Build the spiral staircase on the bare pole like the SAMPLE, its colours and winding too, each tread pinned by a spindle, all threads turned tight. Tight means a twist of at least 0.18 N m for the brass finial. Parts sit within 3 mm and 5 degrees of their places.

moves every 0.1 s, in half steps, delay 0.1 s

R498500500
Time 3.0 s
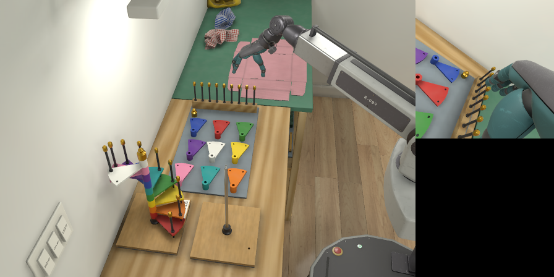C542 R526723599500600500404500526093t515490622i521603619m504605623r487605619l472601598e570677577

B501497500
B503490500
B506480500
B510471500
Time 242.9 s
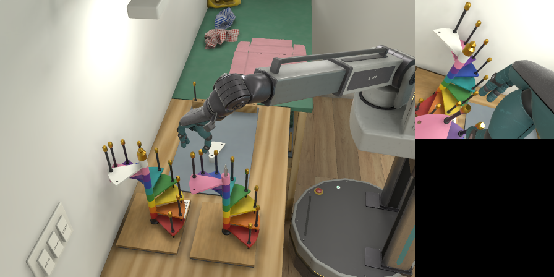C542 R480694467500600495416502554048t515516622i524580623m507579623r492531577l482532569e525651474

R525540593492534508500
R523548591493532506500
R522554587494532508500
R521558585494534508500
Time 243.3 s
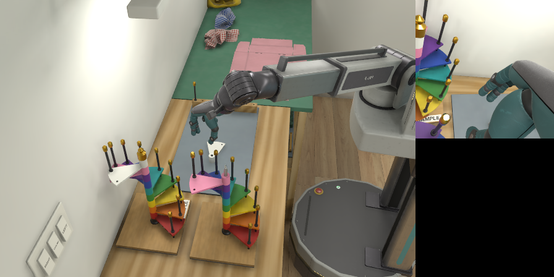C542 R486702486492599490432502573048t515516622i524580623m507579623r492532578l482532570e531660488

R523564581496532509500
R520566580496532509500
R521568575496532509500
R521570573496530509500
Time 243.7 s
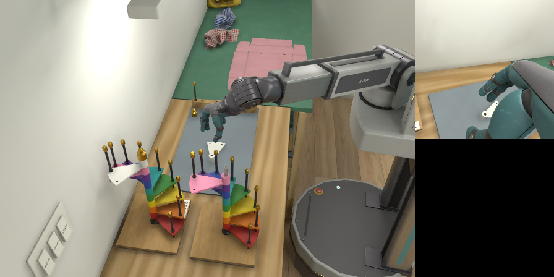C542 R490716503482598488451501587048t515516622i524580623m507579623r492532578l482532570e537673501

R518572572496530509500
R518574570498530511500
R517578566498530511500
R517580564498528511500
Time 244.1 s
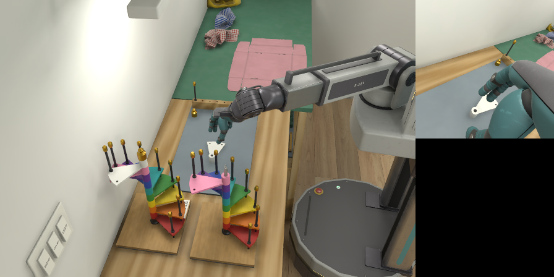C542 R494732518471595491472501596048t515516622i524580623m507579623r492532578l482532570e541688511

R514582560500528510500
R509584557500528510500
R501586549500528510500
R494580538500526510500
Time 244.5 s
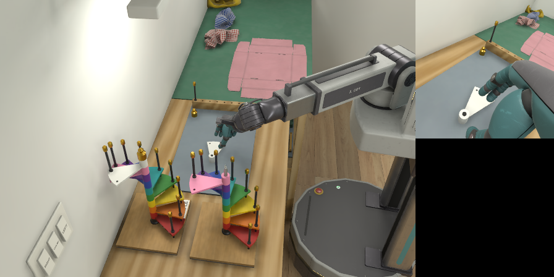C542 R497750532462592497493500600048t515516622i524580623m507579623r492532578l482532570e544704518

R489562523499522506500
R488540511501514504500
R493518504500506502500
R498504502500502500500
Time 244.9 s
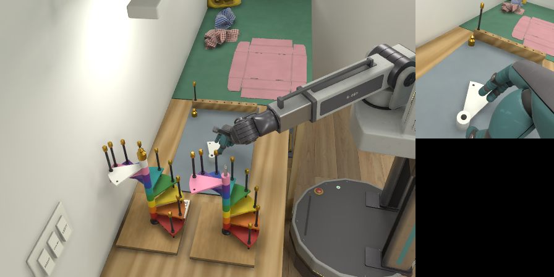C542 R495764537457590504509500600048t515516622i524580623m507579623r492532578l482532570e540717519

hold
hold
R490516502t500501500m500498500
R482532504t500504500i500497500m500495500
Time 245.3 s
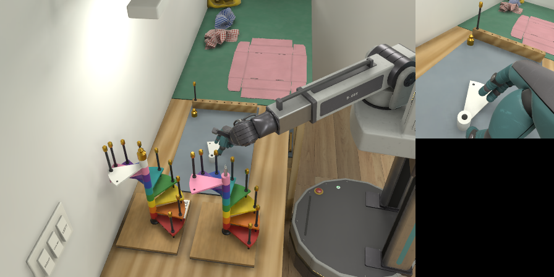C542 R495765537456590504510500599048t515516622i524580623m507579623r492532578l482532570e540718519

R479542505
R479542505i500497500m500495500
R480538504i500495500m500495500
R484530504t500503500i500493500m500495500
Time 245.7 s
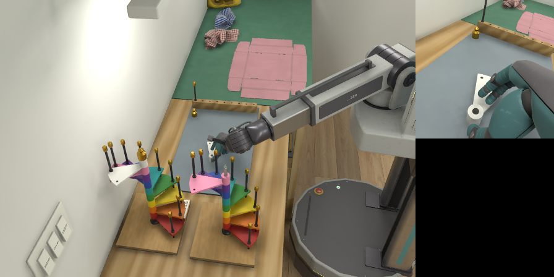C542 R491773538457590505510500599041t515520622i524577623m507574623r492532578l482532570e536725519

R491516504t500503500i500493500m500495500
R497504503t500504500i500493500m500495500
Rt500504500i500493500m500496500
Rt500504500i500493499m500495500
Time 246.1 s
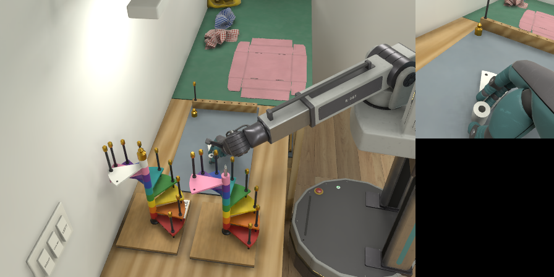C542 R489776538457590505510500599029t515523622i524567623m507568623r492532578l482532570e534728519

Rt500505500i500493499m499495500
Rt500505500m499495500
Rt499500500m500495500
Ri500497500m500495500
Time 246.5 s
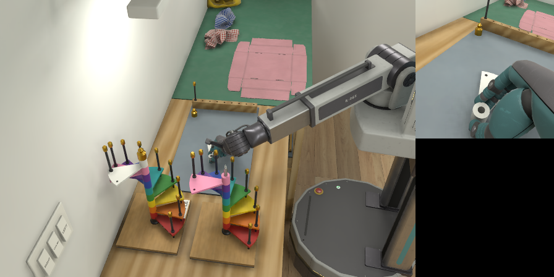C542 R489776538457590505510500599021t515526623i524560622m506563623r492532578l482532570e534728519

Ri500501500m500495500
Rm500495500
Rm500494500
Rt500502499m500494499
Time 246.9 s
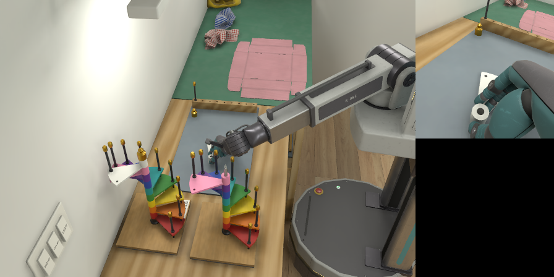C542 R489776538457590505510500599021t515524623i524561623m507558623r492532578l482532570e534728519

Rt501509498i499497499m499498498
Rt501516496i499494498m499496497r500499497l501500498
Rt502522494i498492498m499493496r500499496l501499496
R498498502i499493498m499491496r500499496l502499496
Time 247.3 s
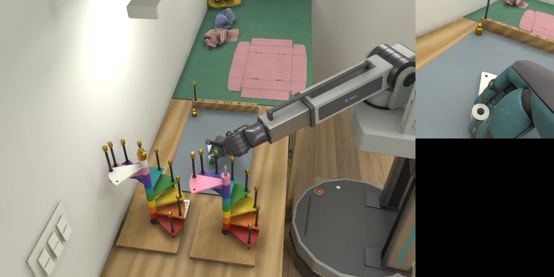C542 R489776538457590504510500599018t515525622i523558622m506558623r492531577l482532569e534728519

R498480502500496500500r500499496l502499496
R498458502500490500500t501515495i499494498m499492496r500499496l502500496
R500438502500480500500t501512497i499495499m500493497r500499496l501499496
R502422500500468500500r500499496l501499496
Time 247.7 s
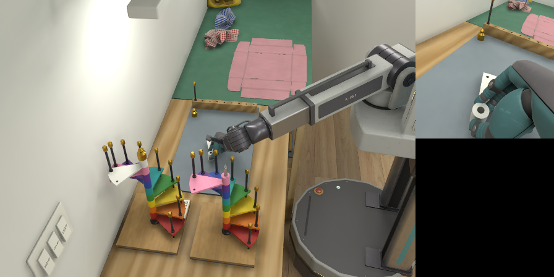C542 R489770538457590502505500600016t515527622i523559622m506558623r492530573l484531563e535724519

R503418493500462502500t500513496i499494498r500499496l500499496
R501422487498462502500r500499496
R501424479498462502500t500515495i499493498m499492496r500499496l500501498
R502424473500462502500t501517495m499491496r500500496
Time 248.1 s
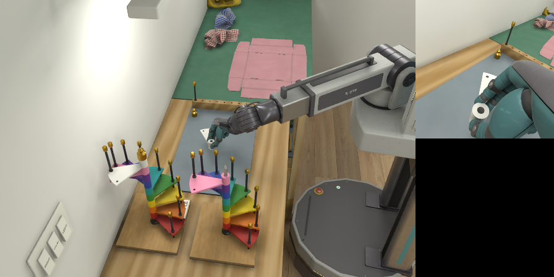C542 R490755536457590492481500598017t515527622i523558622m507558623r492529569l484530559e543710524

R503424467500462502500i499492498r500500496l500501499
R503424458498460500500
R503424452498460500500t500517495r500500497
R502424446498462502500
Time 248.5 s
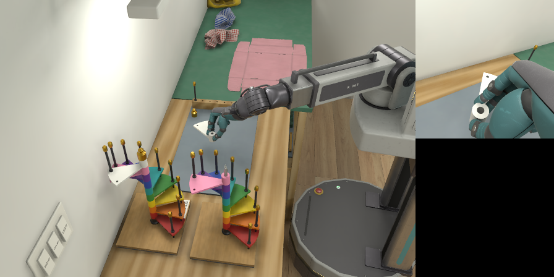C542 R491736526462590478450500587016t515527622i524558622m506557623r492528565l483531557e549696526

R503422440498462502500
R504422438498462500500
R503424432498462500500
R502426430498462500500
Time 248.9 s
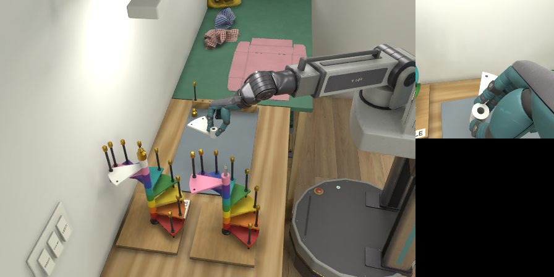C542 R492721514468589469430500571016t514527622i524558622m506557623r492528564l483531557e552683524

R502428428498462500500
R504430425498460500500
R504432425498460500500
R502436426498462500500
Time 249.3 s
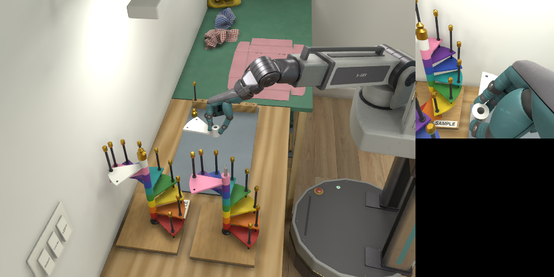C542 R493706497478589461412500548016t514527622i524558622m506557623r492528564l483531557e551669518

R502442426498462500500
R502446428498462500500
R503452434498460498500
R504456438498460498500
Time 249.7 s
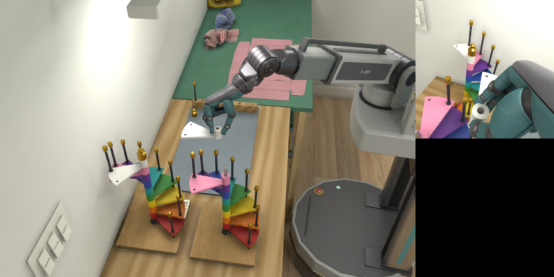C542 R495691478492589456402500518016t514527622i524558622m506557623r492528564l483531557e548658512

R503464442500462500500
R504472444500462500500
R503482450500462498500
R505492458500462498500
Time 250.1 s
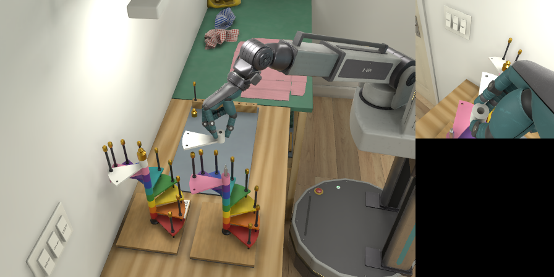C542 R497684466504590456400500492016t514527622i524558622m506557623r492528564l483531557e542651507

R505502468498462500500
R505512476500462500500
R505528487500462500500
R506538492500464500500
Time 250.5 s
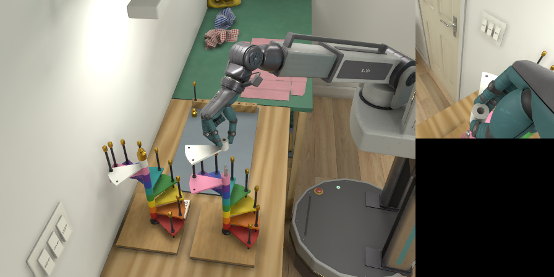C542 R499684458516590459407500464016t514527622i524558622m506557623r492528564l483531557e535650504

R505540497502472500500t502518495i498492498
R503532497502482500500t502515496i498493498m500493497
R502520498500490500500t502513497i498494499m500494498l501500500
hold
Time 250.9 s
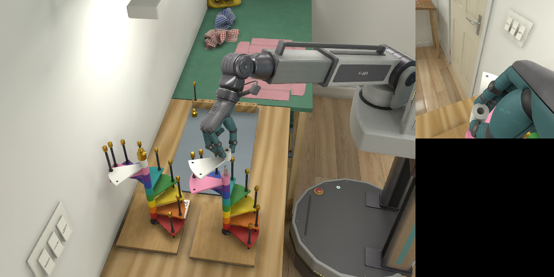C542 R500692456524590465417501445016t514526622i523558622m506557623r492528564l483531557e530656505

Rt501513496m500495498
hold
R498500502
R496510501502496502500
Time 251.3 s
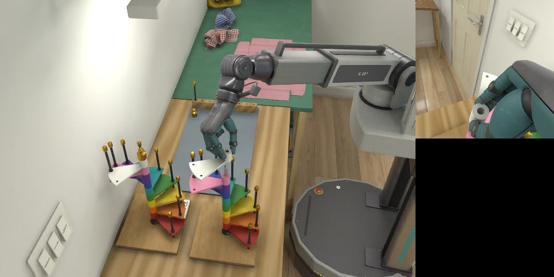C542 R500693456525590465418500443017t515526622i523558622m507557623r492528564l483531556e530657505

R491520498503490505500
R491530498
R494536501500496502500
R498538502
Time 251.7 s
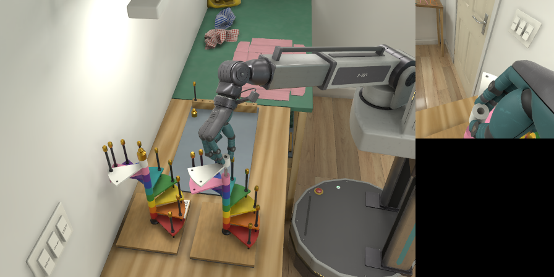C542 R499698455524592468420499440017t515526622i523558622m507557623r492528564l483531556e528660504

R498538502
R498538502
R498534502
R498522502
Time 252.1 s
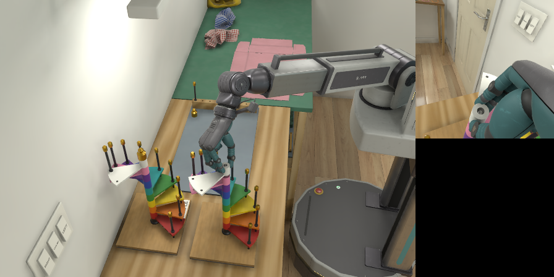C542 R499707455524592468421499439017t515526622i523558622m507557623r492528564l483531556e528668504

hold
Rt500514496
Rt500516495m499494497
Rt500513497i500495499m499495498
Rt500504499i500498499m500498499r500500499
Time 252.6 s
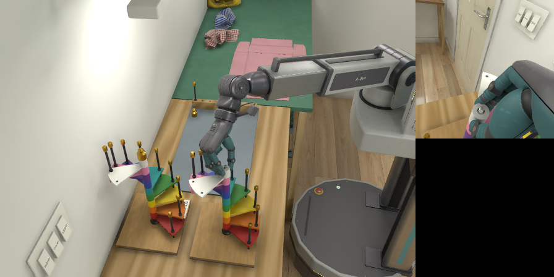C542 R499709455524592468421499439017t515526622i523557622m507557623r492528564l483531556e528670504

R498498502t500499500i500501500m501500500r500500499
Rm501501500r499500500
Rt500499500i499501500m500501500r499500500
Ri500501500m500502500r500500499
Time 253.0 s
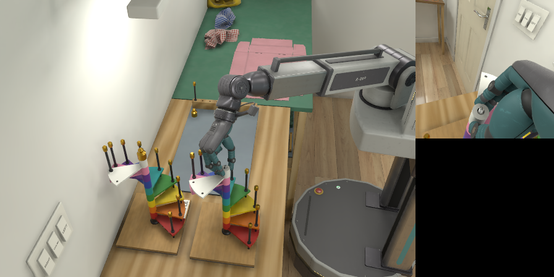C542 R499708455524592468421499439019t515524622i523558622m507558623r493528564l483531556e528670504

Rt500497500i500503501m500503500r500500499
Rt501494500i500509501m500508500r500500503l500499503
Rt501494500i500513501m500513500r500499505l499500508
Rt500497500i501510500m499511500r499502508l499500507
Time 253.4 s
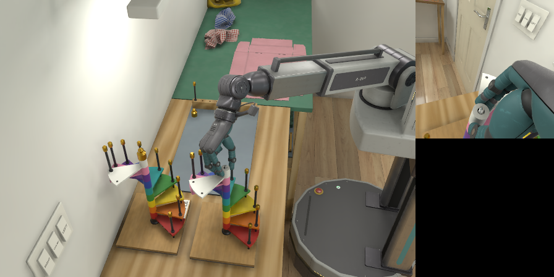C542 R499708455524592468421499439027t515521622i523563623m507562623r492528565l483531557e528670504

Rt500501500r499501506l500502510
hold
R497496505t500503500i500501500r500501503
R489486515t500503500r500501502
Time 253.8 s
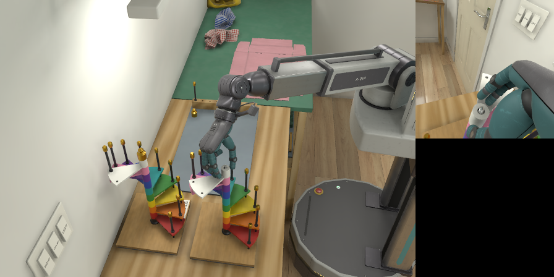C542 R499708455524592468421499439039t515519622i524572623m506573623r492529574l482531567e528670504

R484476530502498502500r500501502l500501502
R494470553507498505500r500501502l500501502
R510470572512498508500
R522470587512496509500
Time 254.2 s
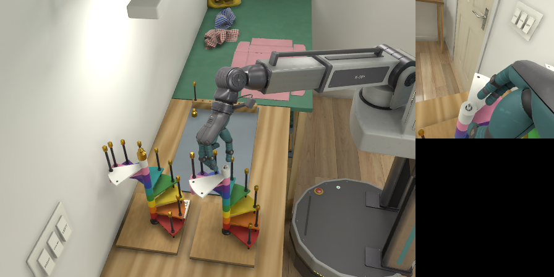C542 R497704461523593470421500438036t515522622i524573623m506573623r492531577l482532569e527666508

R525476599512496508500l500500501
R522484606510498506500
R517494609510500506500
R509500611509500504500
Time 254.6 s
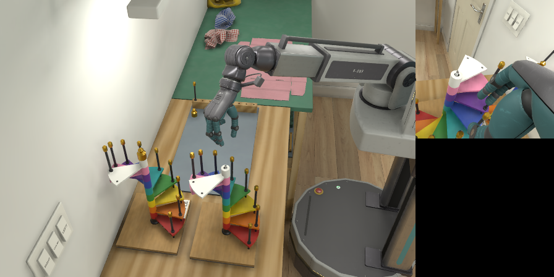C542 R502699482517596478422500437036t515522622i524573623m506573623r492531578l482532570e535660523

R503506610507498503500
R494514610507498503500
R488518609507500503500
R481522607507500503500
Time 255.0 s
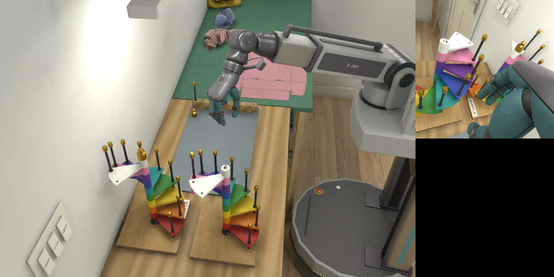C542 R503700505514598483423500437036t515522622i524573623m506573623r492531578l482532570e538661541

R477526606507500503500
R473528605505500503500
R470530603505500503500
R468532602505500503500
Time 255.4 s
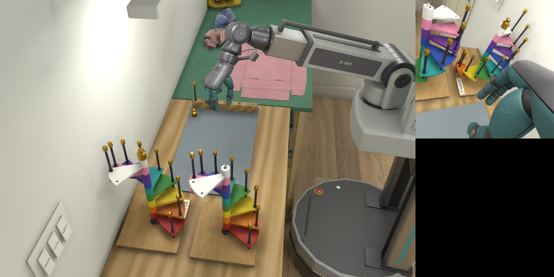C542 R500705525512598487423501437036t515522622i524573623m506573623r492531578l482532570e536665559

R467534600505500503500
R465534598505500503500
R465534598504500501500
R465534598504500501500
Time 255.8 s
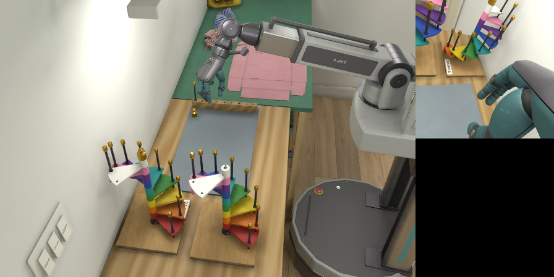C542 R492713550510599490423501436036t515522622i524573623m506573623r492531578l482532570e530670575

R465534598505500503500
R465534598505500503500
R465534598504500501500
R467534600504500501500
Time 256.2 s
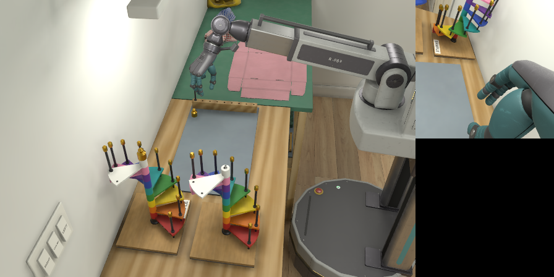C542 R484721571508599492423501436036t515522622i524573623m506573623r492531578l482532570e523676592

R469534599505500503500
R470534601505502503500
R472534601505502503500
R476536600505500503500
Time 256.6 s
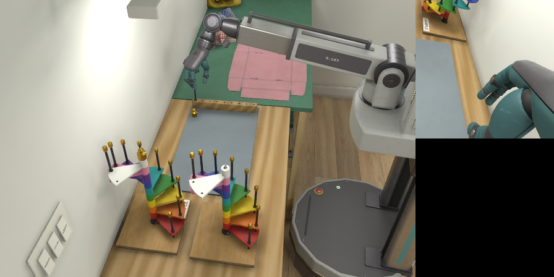C542 R477728593507600494423502437036t515522622i524573623m506573623r492531578l482532570e517682610

R480534601505500503500
R483538598507500503500
R488542591507500503500
R494540565507500503500
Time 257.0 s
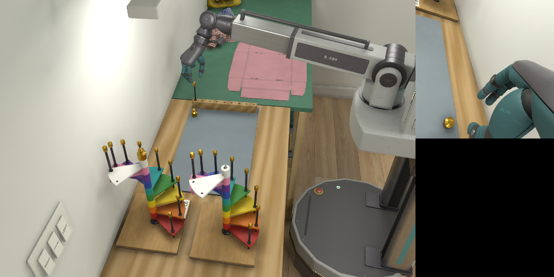C542 R473735612505600497423502437036t515522622i524573623m506573623r492531578l482532570e513688627

R498534535505500503500
R499520515
R501508504502500502500
hold
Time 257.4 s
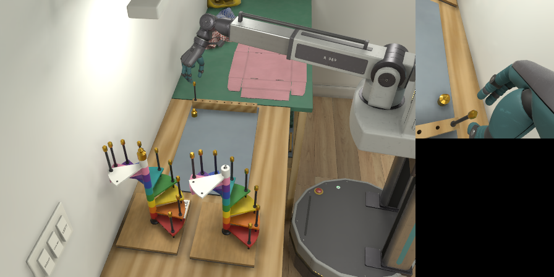C542 R472743624503600501423503437036t515522622i524573623m506573623r492531578l482532570e512694634

hold
hold
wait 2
R500500498
hold
